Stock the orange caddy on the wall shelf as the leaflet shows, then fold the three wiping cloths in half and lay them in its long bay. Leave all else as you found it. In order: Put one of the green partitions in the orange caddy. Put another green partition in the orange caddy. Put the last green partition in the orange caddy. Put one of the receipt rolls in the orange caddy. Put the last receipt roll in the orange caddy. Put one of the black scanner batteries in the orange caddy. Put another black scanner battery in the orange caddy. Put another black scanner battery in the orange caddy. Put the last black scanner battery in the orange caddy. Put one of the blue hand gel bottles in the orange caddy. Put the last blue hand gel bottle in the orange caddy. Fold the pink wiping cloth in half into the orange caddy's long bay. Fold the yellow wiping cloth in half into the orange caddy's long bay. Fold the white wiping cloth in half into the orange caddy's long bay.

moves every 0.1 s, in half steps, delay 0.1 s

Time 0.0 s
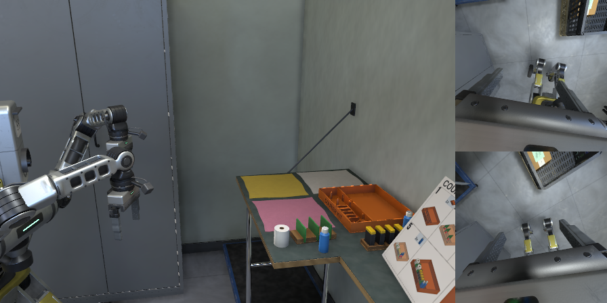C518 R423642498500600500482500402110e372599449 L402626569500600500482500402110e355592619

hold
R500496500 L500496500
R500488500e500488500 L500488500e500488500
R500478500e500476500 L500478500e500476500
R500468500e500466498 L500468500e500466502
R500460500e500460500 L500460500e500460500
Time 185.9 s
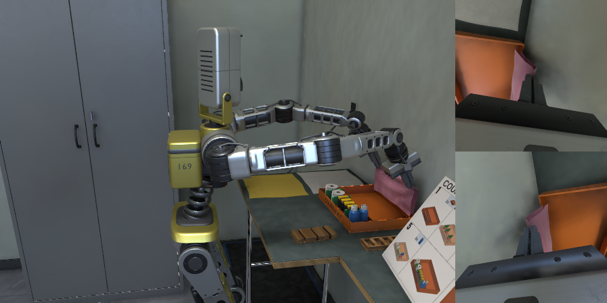C518 R657636555548586516414550487002e569586509 L649636606551586499586450512003e556585638

R494528499501500504500 L494526501499500504500
R488526498499500506500 L488526500499500506500
R483522496499502506500 L484524498499498506500
R479522497499502508500 L480524499499498508500
R479524497499500508500 L480522499499500510500
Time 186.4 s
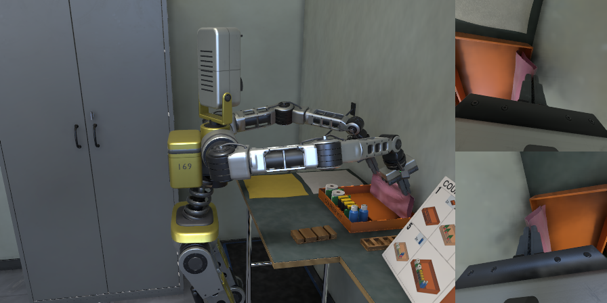C518 R654642555544588515412546487002e569589507 L646643606547588498588454514003e557587639

R479522497499500510500 L479522497499500510500
R479522495497500510500 L477520497499500508500
R479520497497500508500e500496498 L478522499499500508500
R479522497499500508500 L478522499499500510500
R479520497499500510500 L480522499499500510500
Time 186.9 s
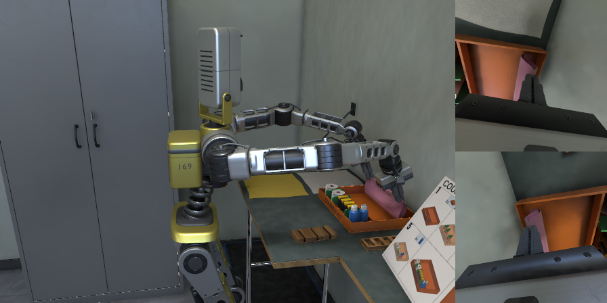C518 R648648554536592514409538487002e569589506 L641649605539592497591462514003e556589641

R477522495499500510500 L479520497499500510500
R479522497497500508500 L479522497499500510500
R479522497497500508500 L477522497499500508500
R479522497499500510500 L478522499499500508500
R477520497499500510500 L478520499499500510500
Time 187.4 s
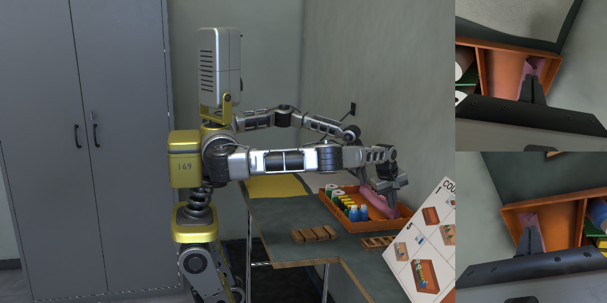C518 R642654553528595513406530486002e569591504 L635655605531595496594470514003e556591642

R477520497497500510500 L477520497499500510500
R477520497497500510500 L477520497499500510500
R477520497499500510500 L477520497497500510500
R477520495499500510500 L477518497497500510500
R475518495497500510500 L477518497499500510500
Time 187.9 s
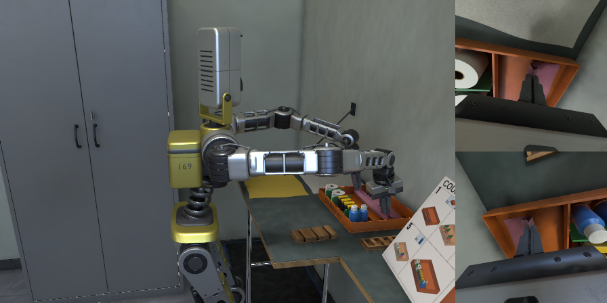C518 R636660552519597512403521486002e569593503 L629660604522597494597479515003e556593643

R475516497497500510500 L475518497499500510500
R475518497499500510500 L475518497499500510500
R477518497499500510500 L475516497497500510500
R481514496499500508500 L479514497499500510500
R486508498499500506500 L486510498499500506500
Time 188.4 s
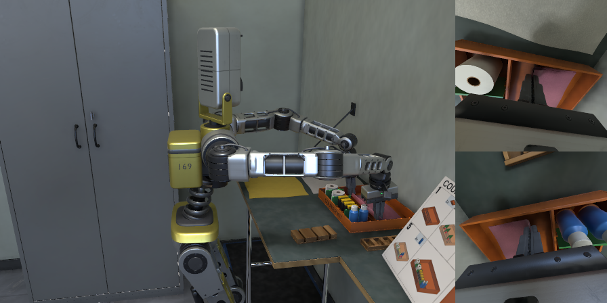C518 R630665551510599511402512486002e569594502 L622665603512599493598489515003e556595645

R492504497499500504500
L498502500500500502500
hold
hold
R500500500500500500518 L500500500500500500518
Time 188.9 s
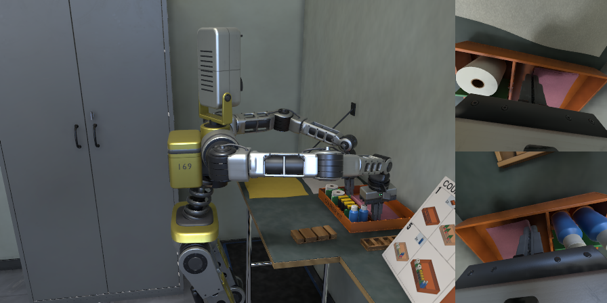C518 R628665551508599510401509485002e569595502 L621666602510599493599491515003e556596644

hold
hold
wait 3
L500498500
R500496500 L500496500
R500492500 L500492500
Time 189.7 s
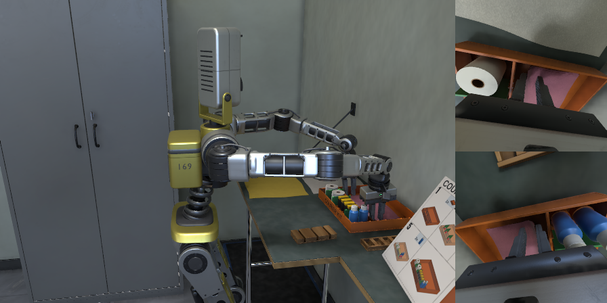C518 R628665551508599510401509485020e569595502 L621665603510599493599491515021e556596644

R500486500 L500486500
R500480500 L500480500
R500474500 L500474500
R500470500 L500468500
R500462500 L500462500
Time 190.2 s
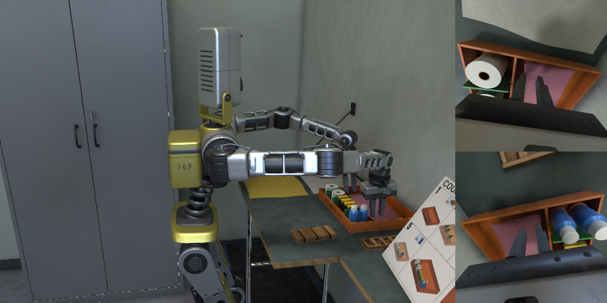C518 R628660551508599510402509485020e569593501 L621660602510599493599491515021e556593645

R500458500 L500458502
R500458500 L500456500e496472501
R500458500 L500460500e496470499
R500466500 L500466500e498480498
R500474500 L500474500
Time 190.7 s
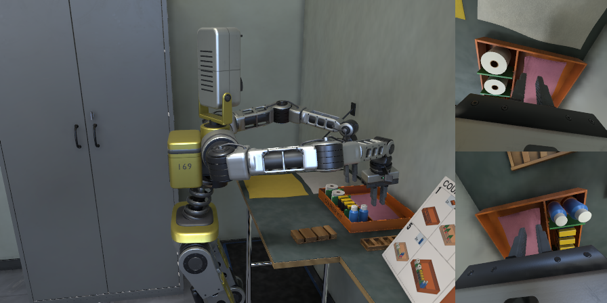C518 R628649551508599510402509485020e568588501 L621649603510599493598491515021e555587645

R500488500 L500486500
hold
R500500500
hold
R498498500 L498500500
R494490501 L494492501
R488482500 L488482504
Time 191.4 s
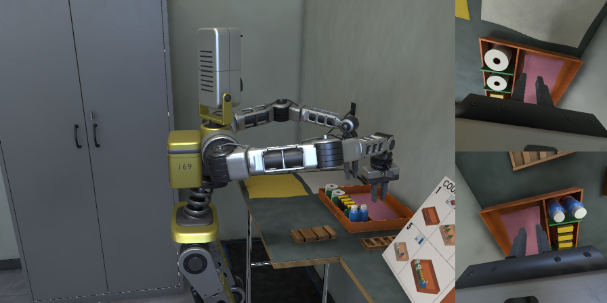C518 R628647551508599510401509485020e568586501 L621647602510599493599491515021e555585645

R478472503 L478470505
R467466508500500500505 L469466508500500500505
R452470521500500502500 L452470521500500502500
R440482532501502504505 L440482532499502504505
R433492541499502504500e494476497 L435492539499502504500
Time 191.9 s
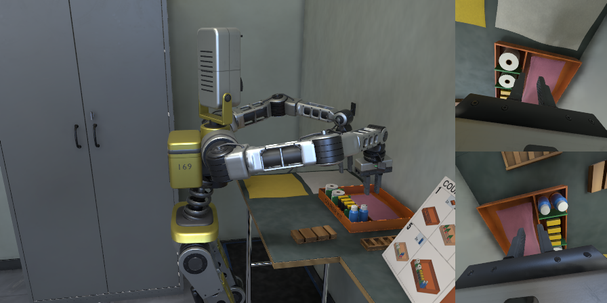C518 R621640553507599510401509486025e566581496 L613640605510599493599491515026e551580653

R433498541499500504505 L433498541499500504505
R433500541499500504500 L433502541501500506500
R433502541501502506505 L433502541501502506505
R433500543 L433500543499502504500
R433500543501500504505 L433500543499500504505
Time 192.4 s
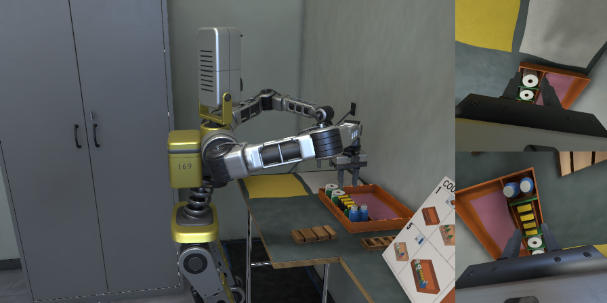C518 R603639564504599509401505487040e565576496 L595639616506600492599495514041e540578670

R433500543499500504500 L433502543501500506500
R435502543499502504503 L435504543501502506503
R436506547501502504500 L437506545e443504544
R438510549501500504500e503492536 L440510548
R442516550e502490542 L442516552498500502500
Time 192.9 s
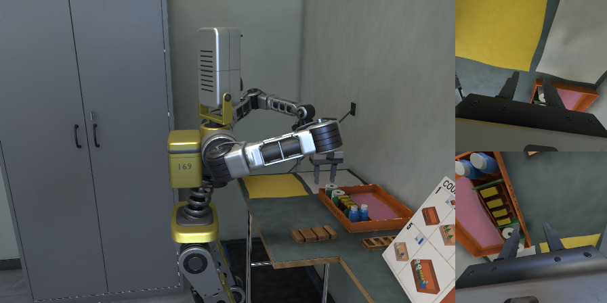C518 R585639576501600509401502488048e565574502 L578640628503600492599498513049e525580683

R447520554e503496550 L447520554
R449524555 L451524555500500502500
R451526557 L453526555
R453528555 L453528557
R453528557 L453528557
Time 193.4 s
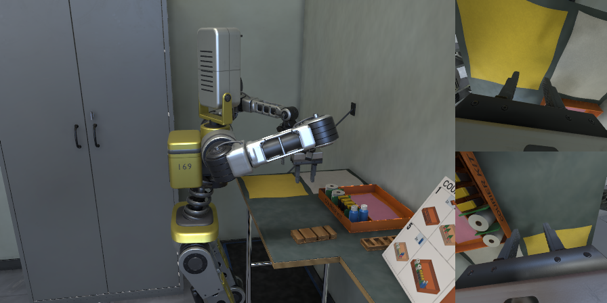C518 R570645590500600508401501488048e566573515 L563645642502600491599499513049e507586694

R453526557 L453528557
R453526557 L455528556
R453526555 L455526556
R453530553 L455528554
R458540548 L460540550
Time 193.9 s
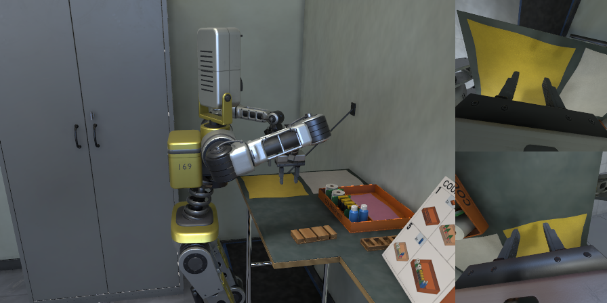C518 R557652605500600508401501488048e564577532 L550653657502600491599499513049e487595698

R469550538 L469552538
R483554520 L483554522
R493552507 L493550509
R500542500 L498540500
R502528500 L500530500
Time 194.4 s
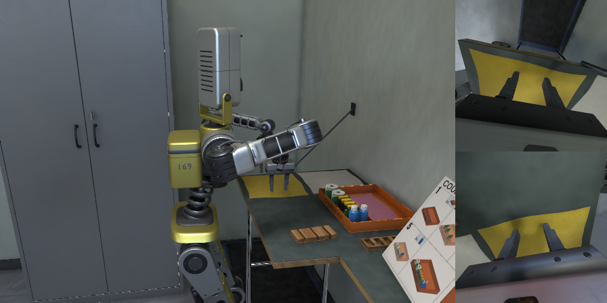C518 R550665614500600508401501488048e562584543 L543665666502600491599499513049e476600698

R500514500 L500516500
hold
hold
hold
R502502500
L502502500
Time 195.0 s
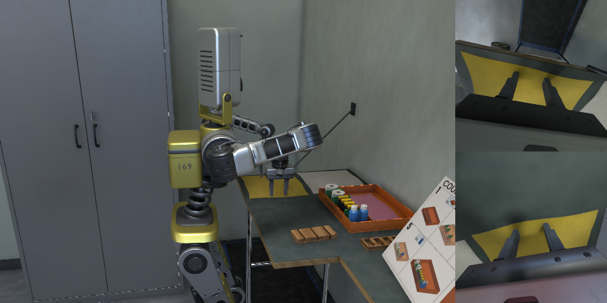C518 R550669614500600509401501488048e562586543 L543669666502600491599499513049e477600698

R500504500 L502504500
hold
R500504500
L500504498500500500500
hold
R500506500
hold
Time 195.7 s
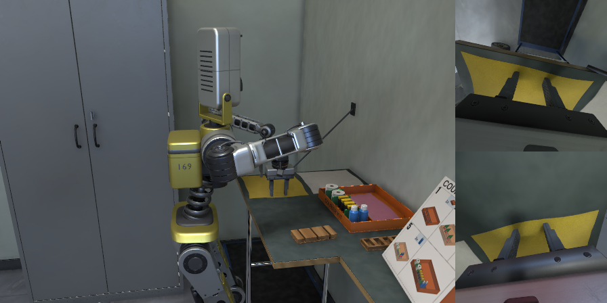C518 R550669614499600509401501488048e562586543 L543669666501600492599500513049e478599698

hold
R500506500500500500495 L502504500498500500495
R500504500
hold
L500504500
R502506502500500500493 L500504500500500500493
hold
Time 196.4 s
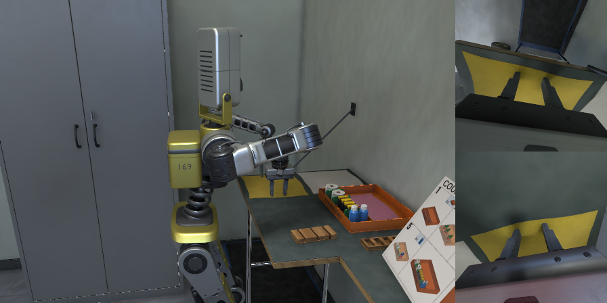C518 R549669614499600509401500488038e562587543 L543669666501600491599500513038e478599698

R502504500
hold
R502504500500500500494 L500504500500500500494
R502506500
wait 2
R502506500500500498494 L500506500500500500494
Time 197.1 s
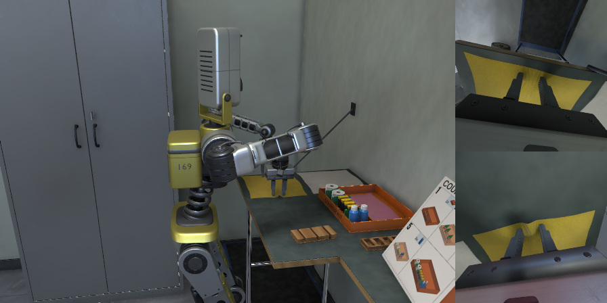C518 R549669614499600509401500488032e562587543 L543669666501600492599500513033e478599698

hold
R502504500500500500500 L502504500
R502506500
R502506500500500500494 L502504500498500500493
hold
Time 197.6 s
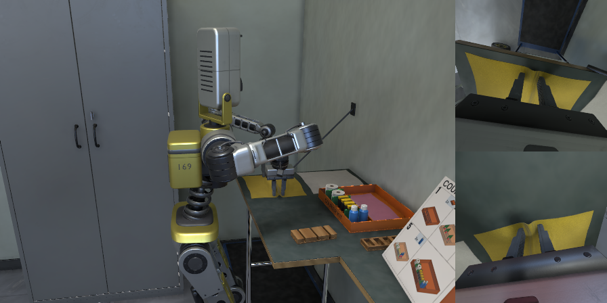C518 R549669614499600509401500488027e562587543 L543669666501600492599500513027e478599698

L500506500
hold
R502504500500500500494 L500504500500500500494
hold
R502506500 L498506500
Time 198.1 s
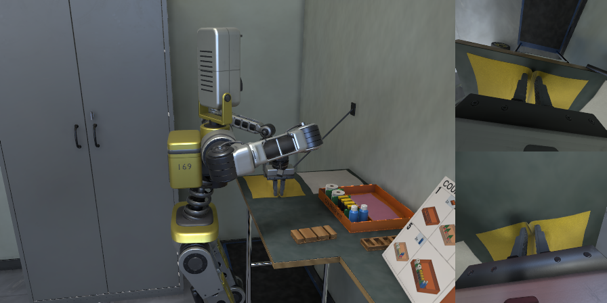C518 R550669614499600509401500488016e562587543 L544669666501600491599500513016e478599698

hold
R502506500500500498494 L498506500500500500494
hold
hold
R502504500
R502506500498500500496 L498506500500500502496
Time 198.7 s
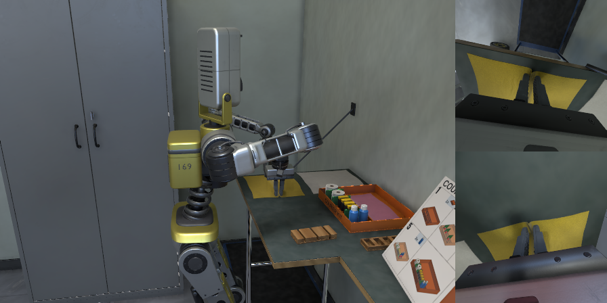C518 R550669614499600509401501488011e562587543 L544669666502600491599499513011e478599698

hold
R502504500500500500504 L498506500500500502504
hold
R500506500500500500495 L498508500498500502495
hold
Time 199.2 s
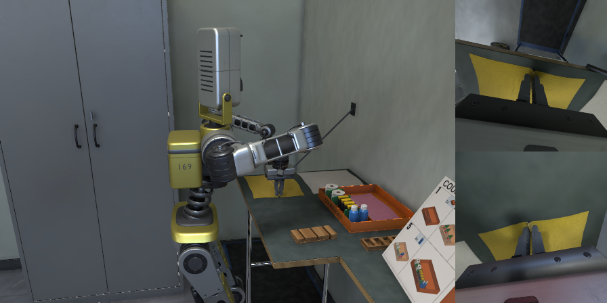C518 R550669614499600509401500488006e562587543 L544669666502600492599499513006e478599698

L498506500
L498506500500500500500
hold
hold
L498508500
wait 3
R500498500 L498500500
R500490500 L498492500498502502500
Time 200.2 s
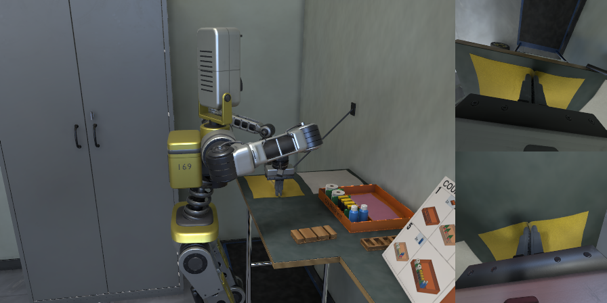C518 R550669614499600509401500488002e562587543 L544669666502600492599499512003e478599698

R500480500 L500482500
R500470500 L500472500
R500462500 L500462500
R500456500 L500454500
R500448500 L500448500
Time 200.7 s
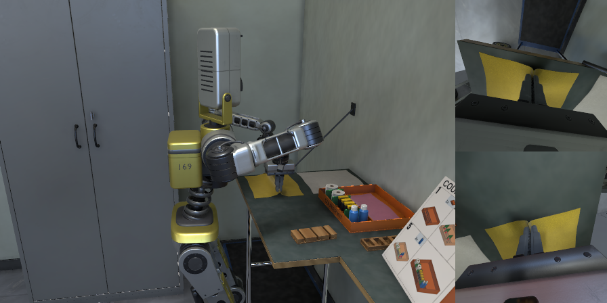C518 R550663614499600509401500488002e562583542 L543664666501600491599500512003e476599698

R500442500 L500442500
R500440500 L502438500
R501440496 L504440497500500502500
R506442487 L509442489
R512448482 L510448483
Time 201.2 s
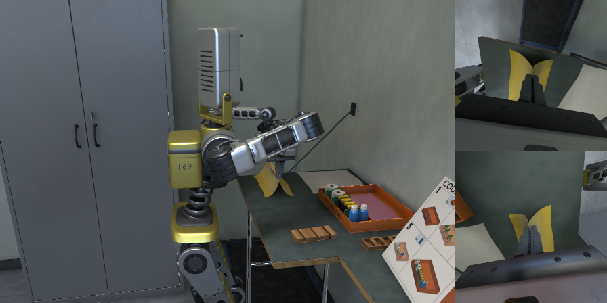C518 R550648613499600509401500488002e562576539 L544648665501600491599500512003e477599698

R508468487 L508468487
hold
hold
hold
hold
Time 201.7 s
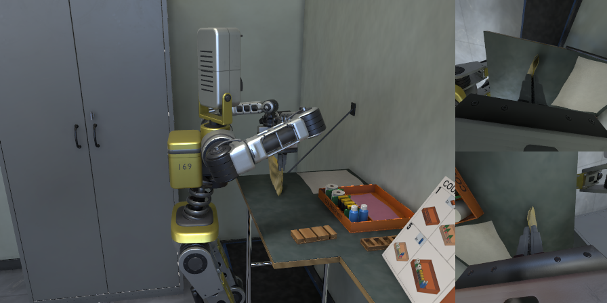C518 R551640611499600509401500488002e562572536 L545640663500600491599501512003e480597698

hold
hold
hold
hold
R510484483 L510484483500498500500
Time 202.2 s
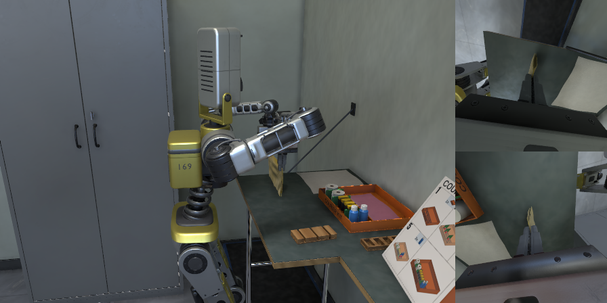C518 R551640611499600509401500488002e562572536 L545641663500600491599501512003e480597698

R520466465 L520466465
R526460456500498500500 L524460456
R526462456 L524462456
R527464458 L523464459
R525462458 L525462458e547468492
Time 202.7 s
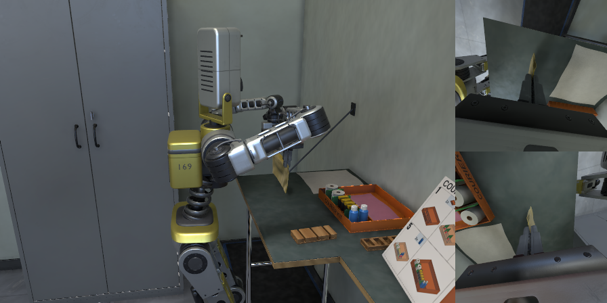C518 R556633603499600509401500487002e563569526 L550633655500600491599501513003e490592698

R524462456 L524462456500498500500e549462487
R526464456498498500500 L524464456
R531466458 L529468458
R535470459500500498500 L533470459500500498500
R537474459 L537474459499500496500
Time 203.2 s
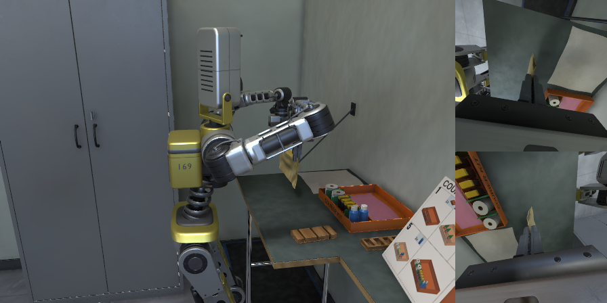C518 R564623591499600508401500486002e563566514 L557623643500600491599501513003e503584694

R541478460499500496500 L539476460499500494500
R546482464499498494500 L543482462501498494500
R548488463501498492500 L548488465501498494500
R552492465501500492500 L552492467501500492500
R554496469501500492500e495500474 L554496469501500490500e537482473
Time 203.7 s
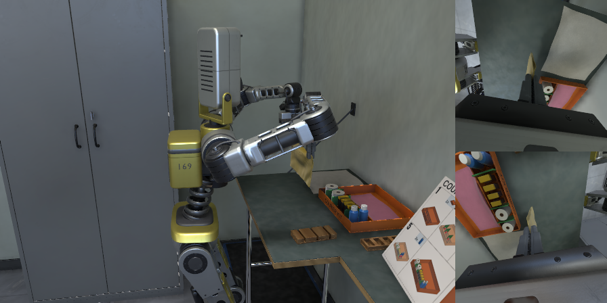C518 R575617581504600509401505485002e562565504 L568617633505600492599496514003e516577688

R555500470501500490500e495500478 L555500470501500490500e535482473
R555498472501500490500 L553500473501500490500
R555500472501500492500 L553500471501500490500
R555500470501500492500 L555500470501500490500
R555500470503500490500 L555500470503500490500
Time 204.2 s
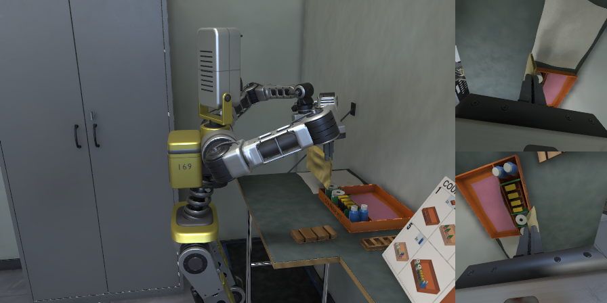C518 R590617573511599510402513485002e562567499 L583617625513599493598488514003e526574680

R555500470503500490500 L555500470503500490500
R555500470501500490500 L555500472501500490500
R555500470501500490500 L555500472501500492500
R555500472501500490500 L555500472501500490500
R555500470501500490500 L555500470501500490500
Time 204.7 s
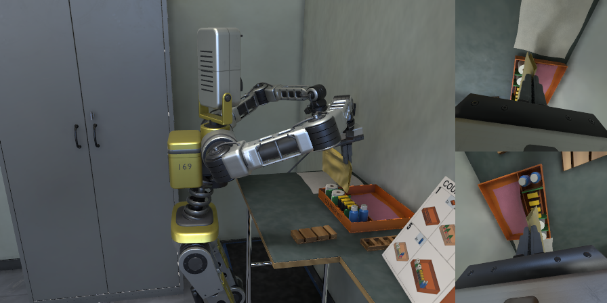C518 R605617565520597512403522486002e562569494 L598617617521598494597480514003e536573671

R555500470501500490500 L553502473501498490500
R557502472501500490500 L555502472503498490500
R557504476501500490500 L555504474503500490500
R558508478503500490500 L556508478501500490500e523500463
R556512482503500490500 L556512482501500490500
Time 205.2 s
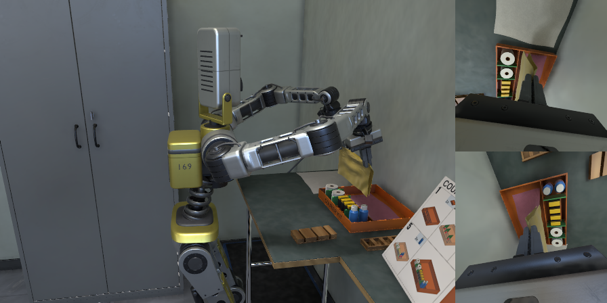C518 R620617557528595512406530486002e562572492 L613618609530595496595471514003e544573661

R556516484501500490500 L559514486501500490500
R557520488501500490500 L557522490503500490500
R557524492501500490500e508514515 L556526493503500490500
R554526497501500490500e511514521 L554526497501500490500
R553528501501500490500 L553530501501500490500
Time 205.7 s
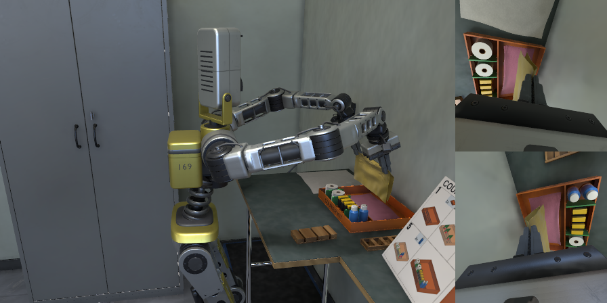C518 R636622554537592514409538486002e565577495 L628623606538592497592463513003e550576651

R553532503503500490500 L553532503501500490500
R553532503503500492500 L553532503501500490500
R547528502501500492500 L547528502503500490500
R540524501501500492500 L541524503503500492500
R534520501501500492500 L534520501501500494500
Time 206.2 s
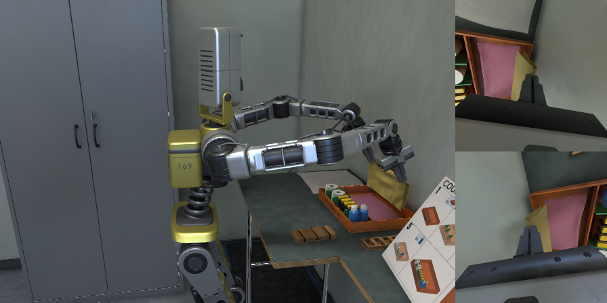C518 R650630554544589515412546487002e568583503 L642631606546589498588455513003e555583644

R529516502 L528516500499500494500
R520512501499502496500 L520512501
R514508502 L514508502502500498500
R508504499500500498500 L506504499502500498500
hold
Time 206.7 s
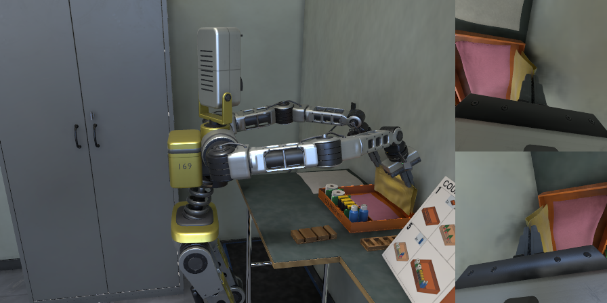C518 R657634555548587515414550487002e569587508 L649635606549587498586451513003e557587638

hold
hold
hold
hold
hold
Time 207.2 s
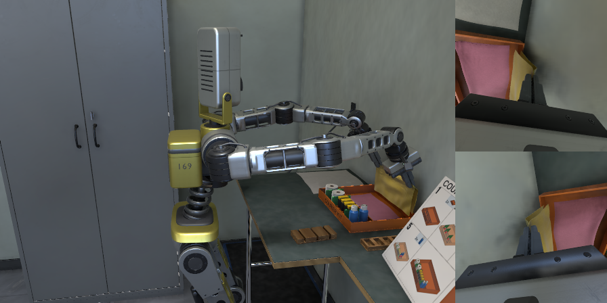C518 R657634555548586516414550487002e569588508 L649635606550587498586451513003e557587638

hold
hold
hold
hold
hold
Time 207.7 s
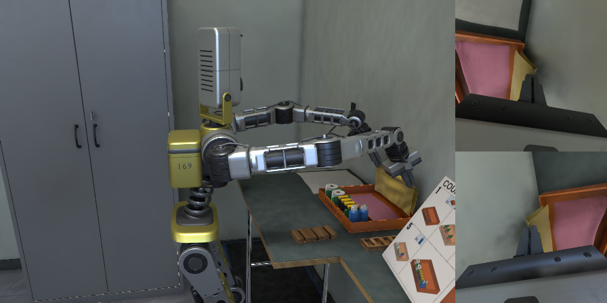C518 R657634555548586516414550487002e569588508 L649635606550587498586451513003e557587638

hold
hold
hold
R500506500 L500506500
R498514500 L500512500498498500500
R496524499500500502500 L498520500
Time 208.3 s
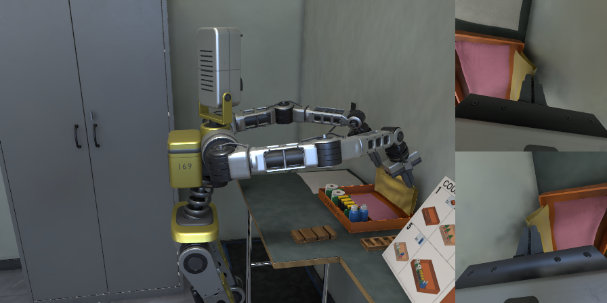C518 R657635555548586516414550487002e569588508 L649635606550587498586451513003e557587638

R492528497501500504500 L494526499500500502500
R488528498501500506500 L488528498501502506500
R483524496499500506500 L483524496499500508500
R481522496499500508500 L479522497499500508500
R479520497497500508500 L479522497499500508500
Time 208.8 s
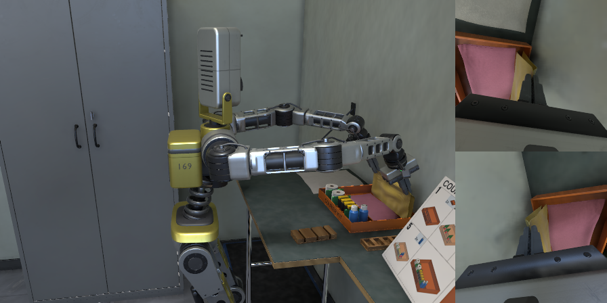C518 R654642554544588516412546487002e569590506 L647642606547588498588454513003e557589639

R478522499497500510500 L480522499497500510500
R479522497499500510500 L479522497497500510500
R479522497499500510500 L479520497499500510500
R479520497499500508500 L479520497499500508500
R479520497499500508500 L477522497499500508500
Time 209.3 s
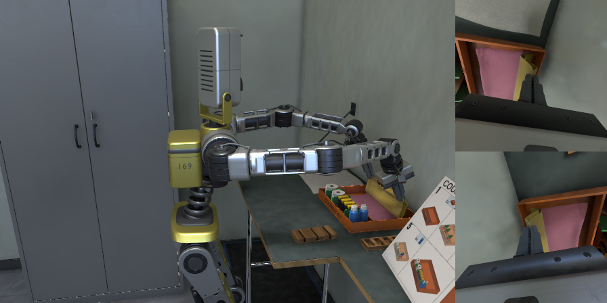C518 R649647553536592514409538486002e569592505 L641647605539592496591462514003e557591641

R479522497499500510500 L478522499499500510500
R480522499497500510500 L479520497499500510500
R480522499497500510500 L481520496497500510500
R478522499499500508500 L479522497497500510500
R477520497499500508500 L477522497499500510500
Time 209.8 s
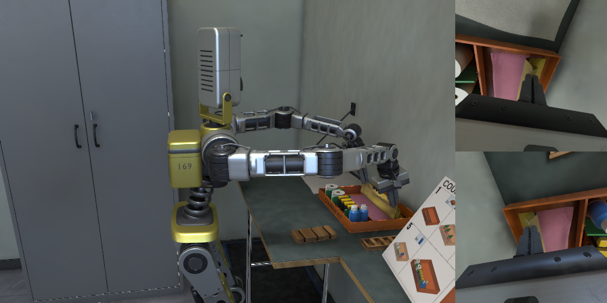C518 R643653553528595513406530486002e569594504 L636653604531595495594470514003e556593642

R479520495499500510500 L477520497499500508500
R479520497497500510500 L477520497499500508500
R477520497497500510500 L477520497497500510500
R475518497499500510500 L477518497498500512500
R477518495499500510500 L477518497499500510500
